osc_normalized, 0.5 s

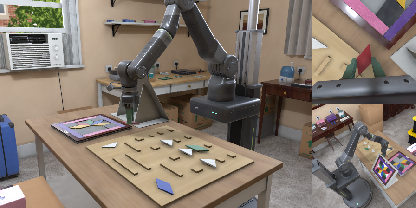R 593 -64 71, -1 1 -100, -67 -74 0, 37. Base. Camera 1174 888 428, -59 -77 -25, -80 60 0

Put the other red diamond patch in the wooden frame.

[0.343, -0.624, -0.086, 0.000, 0.000, 0.029, 0.39, 0.000, 0.000, 0.000]
